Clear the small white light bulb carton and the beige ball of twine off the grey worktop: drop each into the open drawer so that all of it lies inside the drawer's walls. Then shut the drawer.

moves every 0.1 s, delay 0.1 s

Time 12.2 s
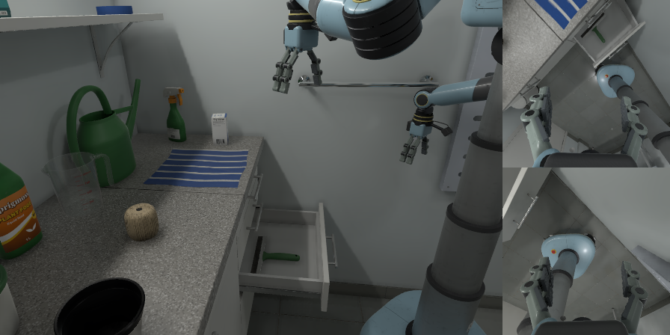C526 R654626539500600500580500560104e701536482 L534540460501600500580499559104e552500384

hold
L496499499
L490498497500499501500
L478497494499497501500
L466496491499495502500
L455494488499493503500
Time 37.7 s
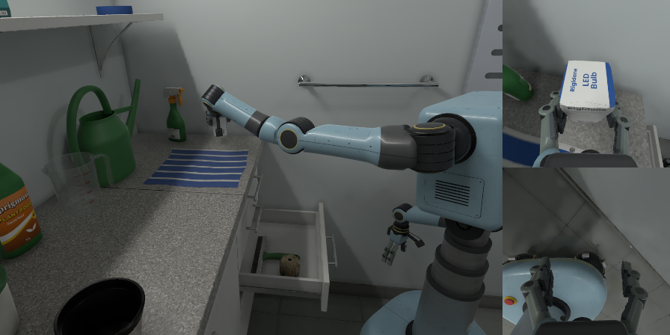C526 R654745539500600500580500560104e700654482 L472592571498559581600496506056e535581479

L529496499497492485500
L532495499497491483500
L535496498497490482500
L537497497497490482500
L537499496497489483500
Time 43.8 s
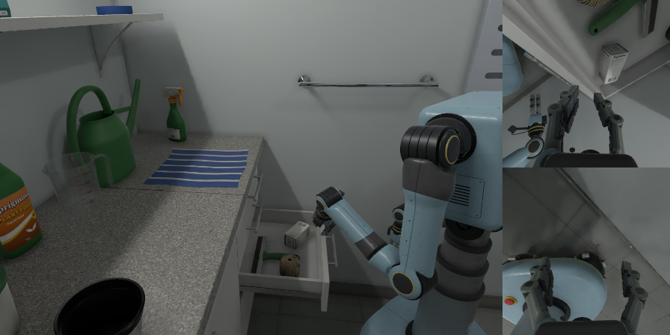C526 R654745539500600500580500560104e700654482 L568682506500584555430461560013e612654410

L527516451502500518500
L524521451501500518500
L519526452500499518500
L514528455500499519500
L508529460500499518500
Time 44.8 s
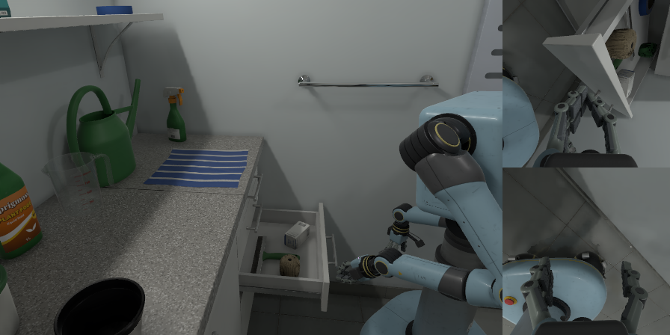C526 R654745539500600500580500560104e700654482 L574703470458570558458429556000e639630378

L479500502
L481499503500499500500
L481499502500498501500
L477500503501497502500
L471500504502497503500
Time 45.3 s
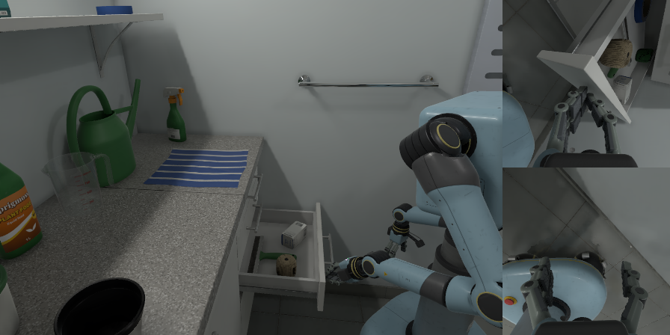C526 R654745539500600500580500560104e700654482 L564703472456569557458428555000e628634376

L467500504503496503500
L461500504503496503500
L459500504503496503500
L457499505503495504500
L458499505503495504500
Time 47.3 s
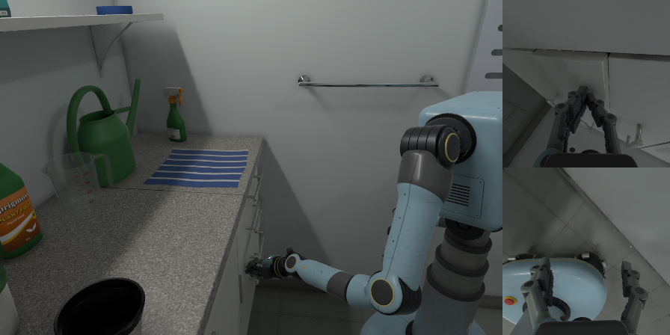C526 R654745539500600500580500560104e700654482 L496703482432549554461413531000e582645393

hold
hold
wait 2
L506499498
L513497495500500500540
L525493491500500499540
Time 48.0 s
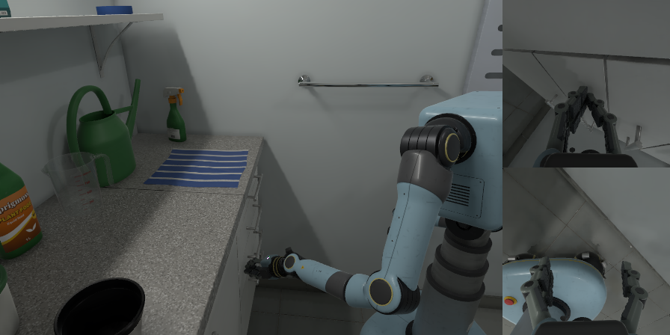C526 R654745539500600500580500560104e700654482 L497703481432549554461413531000e583644391

L535489488500501500540
L544487485500501500540
L547487484500500500540
L543488485500500500540
L535490488500500500540
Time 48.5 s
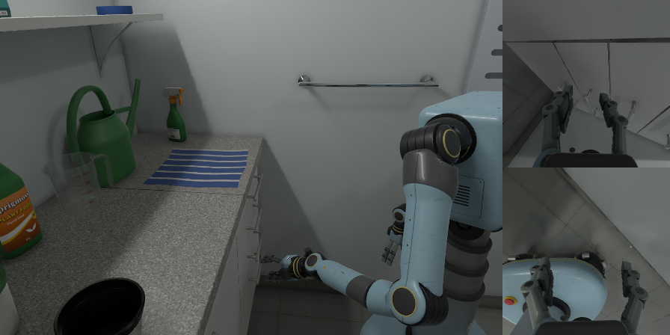C526 R654745539500600500580500560104e700654482 L516698473432550554461413531061e594638378

L524493492500501500536
L515495495
L507497498
hold
hold
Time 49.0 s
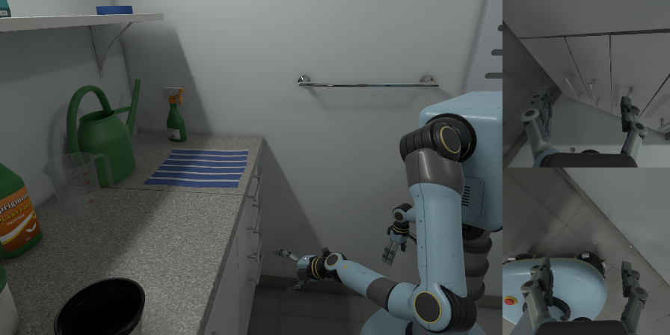C526 R654745539500600500580500560104e700654482 L525695470432550554461413532104e599635374

hold
L500500500
hold
hold
hold
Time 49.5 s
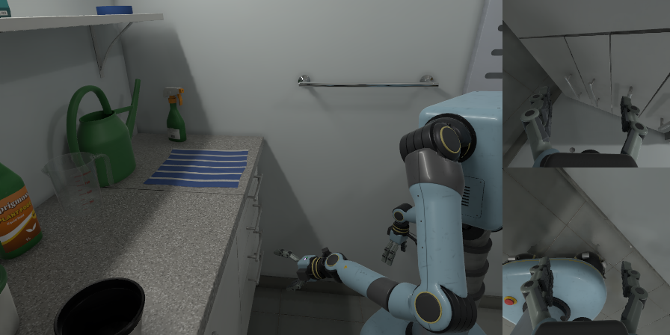C526 R654745539500600500580500560104e700654482 L525695470432550554461413531104e599635374

hold
hold
hold
hold
hold
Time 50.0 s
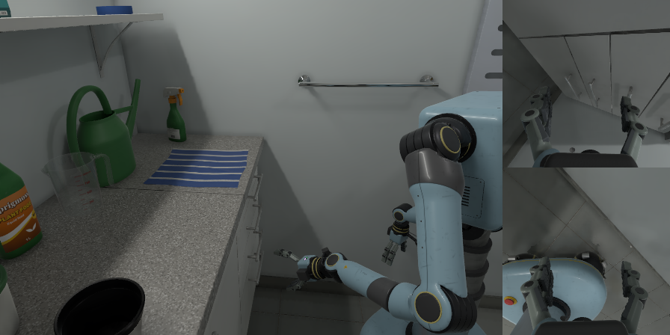C526 R654745539500600500580500560104e700654482 L525695470432550554461413531104e599635374

done
